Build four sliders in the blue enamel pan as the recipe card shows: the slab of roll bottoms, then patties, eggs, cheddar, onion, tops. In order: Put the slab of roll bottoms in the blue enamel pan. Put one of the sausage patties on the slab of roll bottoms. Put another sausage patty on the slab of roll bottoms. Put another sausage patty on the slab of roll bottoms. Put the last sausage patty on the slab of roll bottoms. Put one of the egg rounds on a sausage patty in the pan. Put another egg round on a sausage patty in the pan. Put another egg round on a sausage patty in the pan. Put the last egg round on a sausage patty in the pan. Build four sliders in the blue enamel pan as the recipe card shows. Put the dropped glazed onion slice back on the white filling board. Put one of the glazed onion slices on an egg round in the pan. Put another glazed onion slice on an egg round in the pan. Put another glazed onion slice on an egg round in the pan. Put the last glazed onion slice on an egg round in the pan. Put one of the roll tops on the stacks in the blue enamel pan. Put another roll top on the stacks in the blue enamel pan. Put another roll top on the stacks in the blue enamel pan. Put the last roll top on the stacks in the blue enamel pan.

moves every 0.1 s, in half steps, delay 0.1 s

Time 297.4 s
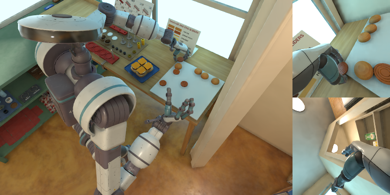C557 R530687374515419556554459426119t521486652i530630654m506630654e444761279 L556782530499600499403499474059t521481653i533402655m509402654e426682533

hold
L500502500
L500506500
L500508500
L500508500
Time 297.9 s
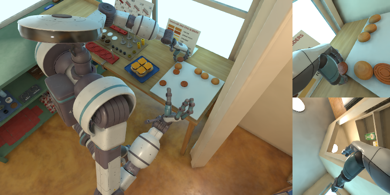C557 R530687374515419556554459426119t521486652i530630654m506630654e444761279 L556783530499600499403499475061t521483653i533401655m509401654e426682533

L500508500
L500510500
L500508500
L500500500
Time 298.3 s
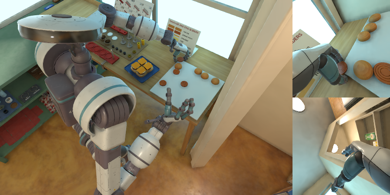C557 R530687374515419556554459426119t521486652i530630654m506630654e444761279 L556784530499600500403499475061t521483653i533401655m509401654e426683533

hold
hold
hold
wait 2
L499500498t500497500i500503500m500503500
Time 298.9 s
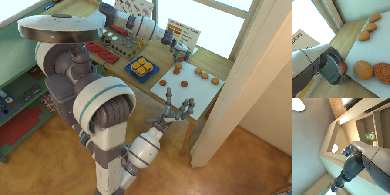C557 R530687374515419556554459426119t521486652i530630654m506630654e444761279 L556784530499600499403499475061t521483653i533401655m509401654e426683533

L499498496t500494500i500507500m500506500
Lt500491500i500510500m500510500
Lt500496500i500506500m500505500
Lt500496500i500505500m500505500
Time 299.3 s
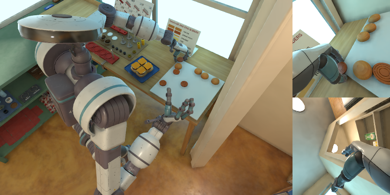C557 R530687374515419556554459426119t521486652i530630654m506630654e444761279 L556784529499600499403499474048t521477654i533408655m509408655e426683533

Lt500496500
Lt500495500
L499500502t500497499i500503499
L498500506t500496499i500504499
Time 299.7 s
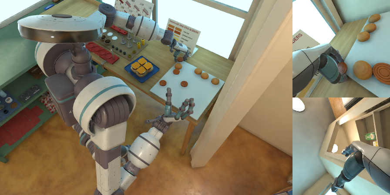C557 R530687374515419556554459426119t521486652i530630654m506630654e444761279 L556784529499600499403499474047t521477654i534410655m509410655e426683533

L497500510
hold
hold
L500500500502500501500
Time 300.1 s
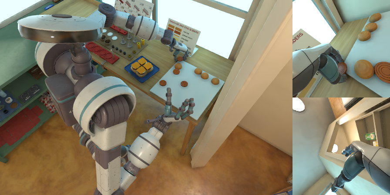C557 R530687374515419556554459426119t521486652i530630654m506630654e444761279 L556784531499600499403499475046t521477653i534411655m509410655e425683533

hold
hold
L500488500
L500474500
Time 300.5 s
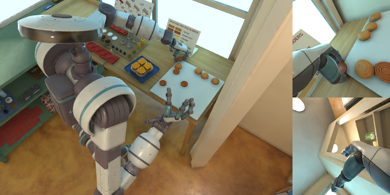C557 R530687374515419556554459426119t521486652i530630654m506630654e444761279 L556783530498600500403499475046t521477653i534411655m509410655e425683533

L496456499
L490442497
L474430497500502500500e464456517
L453430496500506500500e447452521
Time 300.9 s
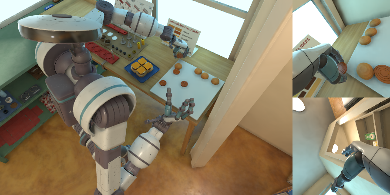C557 R530687374515419556554459426119t521486652i530630654m506630654e444761279 L554773530499600500403499475046t521477653i534412655m509410655e423679534

L425452493498508499500e424466521
L404482489498510501500e406482519
L393500490498512501500e399488515
L393500490500514500500e398488510
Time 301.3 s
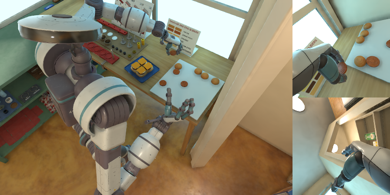C557 R530687374515419556554459426119t521486652i530630654m506630654e444761278 L538765528499600501402499481046t521477653i534412655m509410655e407672539

L393498488500514500500e397486506
L394498486498512501500e399486500
L393498488498512501500e400486496
L393498488498512499500e397484491
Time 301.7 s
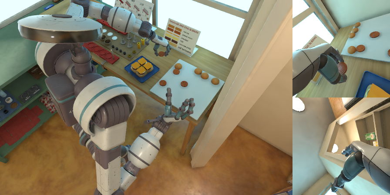C557 R530687374515419556554459426119t521486652i530630654m506630654e444761278 L512764526500600501400500491046t521477653i534412655m509410655e380668540

L391502488498512501500
L393498488498514501500
L400500488499512502500
L410500489500510500500
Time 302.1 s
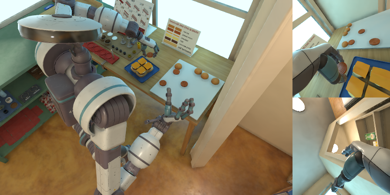C557 R530687374515419556554459426119t521486652i530630654m506630654e444761278 L493764523500600501400500499046t521477653i534412655m509410655e363667537

L430500492498508501500
L453502496498506501500
L478502498
hold
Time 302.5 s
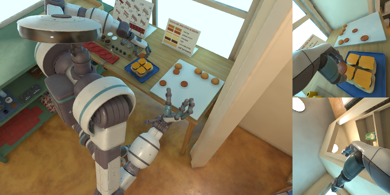C557 R530687374515419556554459426119t521486652i530630654m506630654e444761278 L479764522501600501400501504046t521477653i534412655m509410655e349665533

hold
hold
L499510498
L497520495
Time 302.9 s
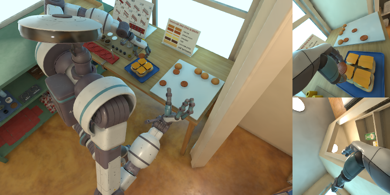C557 R530687374515419556554459426119t521486652i530630654m506630654e444761279 L479764522500600500400500505046t521477653i534412655m509410655e348665532

L497528495
L497528495e510502503
L497526495
L499520496
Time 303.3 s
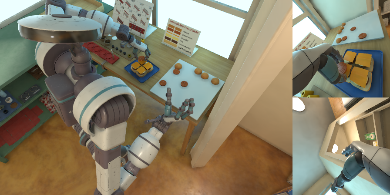C557 R530687374515419556554459426119t521486652i530630654m506630654e444761279 L479770520500600500400500505046t521477653i534412655m509410655e349667533

L499514498
hold
hold
hold
Lt500497500i500501500
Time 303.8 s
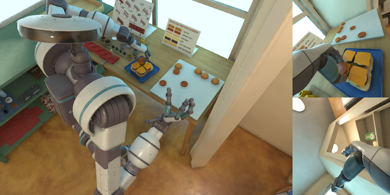C557 R530687374515419556554459426119t521486652i530630654m506630654e444761279 L478772520500600500400500505046t521477653i534412655m509410655e350667533

Lt501500500i500497500m500497500
Lt500504500i500492500m500493500
Lt500505500i500491500m500492500
Lt500505500
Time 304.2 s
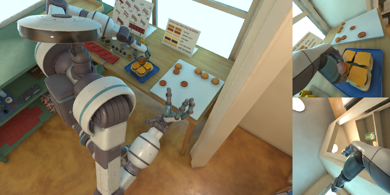C557 R530687374515419556554459426119t521486652i530630654m506630654e444761279 L478772520500600500400500505053t521479653i534406655m509405655e350667533

Lt500503500
hold
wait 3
L503484497
L510470492500504500500t500501500i500499500m500499500
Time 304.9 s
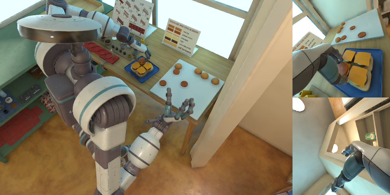C557 R530687374515419556554459426119t521486652i530630654m506630654e444761279 L478772520500600500400500505060t521483653i534402655m509402655e350667533

L532462481501518502500t500503500i500497500m500497500
L554468469503534505500t500501500i500499500m500499500
L573482457503548505500t500503500i500496500m500496500
L585494452502558507500t500501500i500499500m500499500e620492530
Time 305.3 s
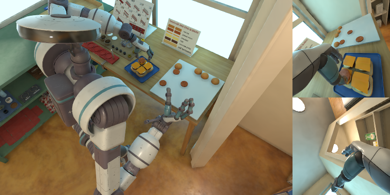C557 R529687374515419556554459426119t521486652i530630654m506630654e444761279 L484765516499600501402499517064t521484653i534400655m509400655e356665535

L588500449504564507500t500504500i500496500m500496500e636496526
L588500449504566507500t500501500i500499500m500499500e639506516
L587498446504564507500t500504500i500496500m500496500e639514506
L587500446504564507500t500501500i500499500m500499500e642516496
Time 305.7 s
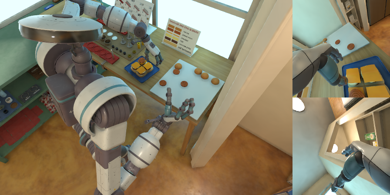C557 R530687374515419556554459426119t521486652i530630654m506630654e444761279 L503764506495600506420493559069t521487653i534397655m509397655e383665540

L587502446505564505500t500505500i500496500m500496500e644518488
L587500446505564505500t500502500i500499500m500499500e642516480
L584502448507564504500t501505500i500495500m500496500e640516471
L586498448508564500500t501502500i500498500m500498500e636510463
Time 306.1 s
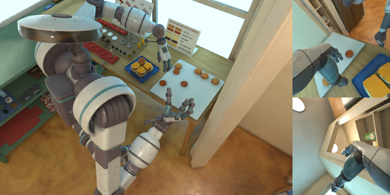C557 R530687374515419556554459426119t521486652i530630654m506630654e444761279 L521765495495599511456488589076t521490654i534394655m509394655e413669538

L584500448508564500500t500505500i500495500m500495500e632510454
L584502448508564500500t500502500i500498500m500498500e630508445
L584500448509564498500t500505500i500495500m500495500e626504436
L582504449511562499500t500502500i500498500m500498500e622504431
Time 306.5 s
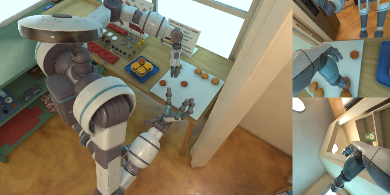C557 R530687374515419556554459426119t521486652i530630654m506630654e444761279 L542764483503598518509482598084t521494654i534390655m509390655e448672525

L574504453511560499500t500505500i500495500m500495500e610504430
L562510461508554500500t500507500i500493500m500493500e592506433
L542518476506532500500t500510500i500490500m500490500
L521524489504512499500
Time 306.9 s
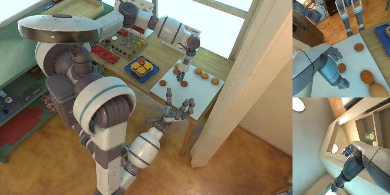C557 R530687374515419556554459426119t521486652i530630654m506630654e444761279 L557766473511597520548477585098t521501654i534382655m509383655e467673512

L506518500
L499506502
hold
hold
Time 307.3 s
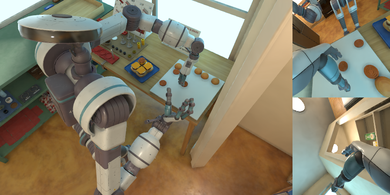C557 R530687374515419556554459426119t521486652i530630654m506630654e444761279 L559769473512597521549476584109t521507654i534377655m509377655e469675511

L502506499500494500500
L502510499500488500500
L503516497500482500500
L503522497500480500500
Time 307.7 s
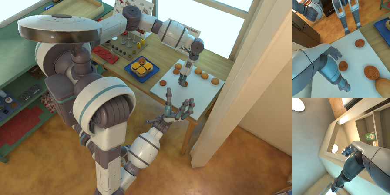C557 R530687374515419556554459426119t521486652i530630654m506630654e444761279 L559770472511597522546476586109t521507654i534377655m509377655e468676511

L502532499500486500500
L503536503e503516495
L508524517500498500500e503508495
L513508530500496500500e503504497
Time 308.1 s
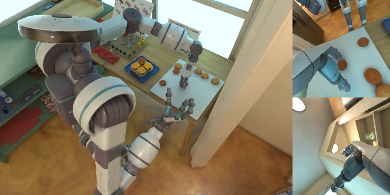C557 R530687374515419556554459426119t521486652i530630654m506630654e444761279 L559776472509597523537476590109t521507654i534377655m509377655e468679510

L517500544501494498500e501502498
L519500555501490498500e501504498
L519500563500486500500e501506498
L518502567500484500500e501506498
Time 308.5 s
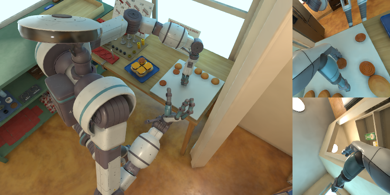C557 R530687374515419556554459426119t521486652i530630654m506630654e444761279 L563777481508597523533476591109t521507654i534377655m509377655e469680509

L516502566500480500500e498504501
L513498568501476498500e495502505
L507500568502472499500e489502510
L501500566502468501500e484500512
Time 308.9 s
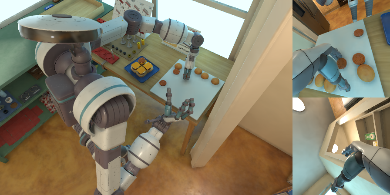C557 R530687374515419556554459426119t521486652i530630654m506630654e444761279 L566777495504597523519477595109t521507654i534377655m509377655e469681509

L495500565500466500500
L493500564500464500500
L489498565502464499500
L483500564502466499500
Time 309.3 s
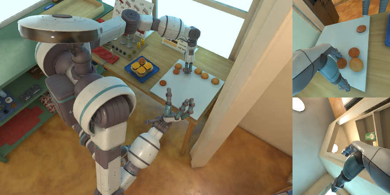C557 R530687374515419556554459426119t521486652i530630654m506630654e444761279 L565777509498597524494476597109t521507654i534377655m509377655e465682512

L479500563501466498500e466494526
L476500558500466500500e466492526
L475498555500466500500e461492529
L470502552500466500500e457496530
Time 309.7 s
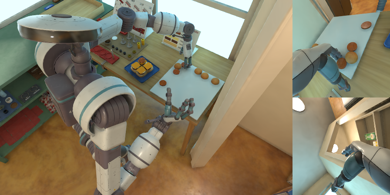C557 R530687374515419556554459426119t521486652i530630654m506630654e444761279 L561776523492597523470476592109t521507654i534377655m509377655e458681517

L471498546501470498500e457492530
L473500540501474498500
L478502529500482500500
L484500521500488500500
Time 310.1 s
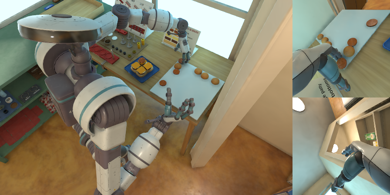C557 R530687374515419556554459426119t521486652i530630654m506630654e444761278 L554777532487597521449476583109t521507654i534377655m509377655e449680523

L493498513
hold
hold
hold
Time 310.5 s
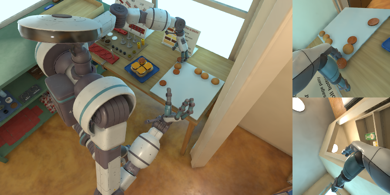C557 R530687374515419556554459426119t521486652i530630654m506630654e444761279 L552777535486597520445476580109t521507654i534377655m509377655e446680525

L502494492500494500500t500498500i499503500m500503500
L504486485498484499500i499501500m500501500
L504474485495468495500t500489502i499505501m500505500
L503470488492450492500t500499500i500501500m500502500e454472527
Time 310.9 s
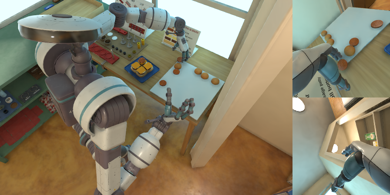C557 R530687374515419556554459426119t521486652i530630654m506630654e444761279 L553774533485597517435477573104t521503654i533379655m509379655e443678527

L502478492492440490500t500498500i500505500m500505500e449468528
L502490492493434488500t500497499i501506499m500506500e450470526
L502504492493432488500t500492499i500509499m500509500e455472523
L506506493493436486500t500492499i500510500m500510500e473450516
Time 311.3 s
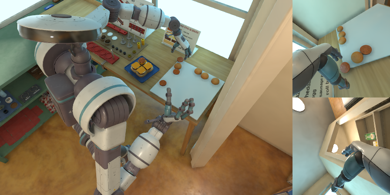C557 R530687374515419556554459426119t521486652i530630654m506630654e444761278 L553771531487599507410485541093t521499654i534386655m509385655e435672531

L506506493497446487500t500492499i500505500m500510500e498432506
L505502497499456489500t500497500i500505500m500505500e511430499
L503504497500462494500t500496500i500504500m500504500
L501506498500464494500t500496500i500505500m500505500e511464497
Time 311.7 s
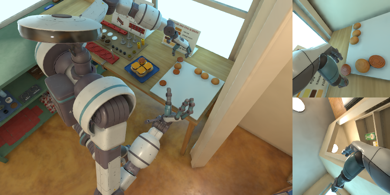C557 R530687374515419556554459426119t521486652i530630654m506630654e444761279 L555772530493600500400493504076t521491653i533394655m509395655e434660533

L502502499500464494500i500505500e495492503
L500508500502464494500t500496500i500505500m500504500e481522508
L502512501502472494500t500499500i501500500m500501500e484532504
L504520501501486496500t500494500i500502500m500503499e496528501
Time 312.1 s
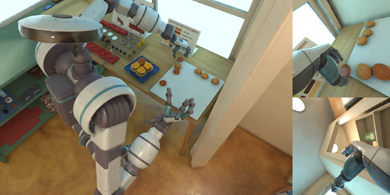C557 R530687374515419556554459426119t521486652i530630654m506630654e444761279 L555774530498600500402497479066t521486653i533400655m509400655e434658533

L502530501t500498500i500501500m500501500
L500540500500498500500t500498500m500501500
L502532501m500499500
L500530500
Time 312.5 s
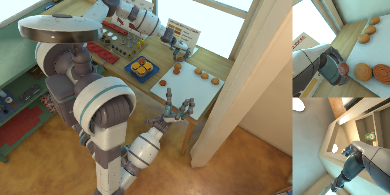C557 R530687374515419556554459426119t521486652i530630654m506630654e444761279 L556780530499600499403498474062t522484653i534401655m509402655e434663533

L500522500
L500508500
hold
hold
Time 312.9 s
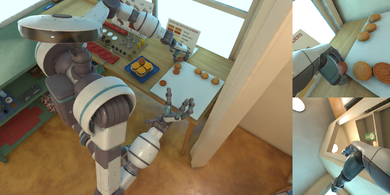C557 R530687374515419556554459426119t521486652i530630654m506630654e444761279 L556783530499600499403499474062t522484653i534401655m509401654e434667532

Lt500499500i500501500m500501500
L501500498t500495500i500505500m500504500
Lt500492500i500508500m500508500
L501500498t500490500i500506500m500510500
Lt500496500i500505500m500505500
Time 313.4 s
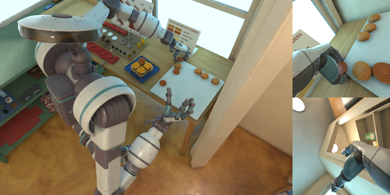C557 R530687374515419556554459426119t521486652i530630654m506630654e444761279 L556784529499600499403499474049t522477653i534408655m509408654e434667532

Lt500497500i500505500m500504500
Lt500496500
Li500501500
L499500504t500498500i500502500m500501500
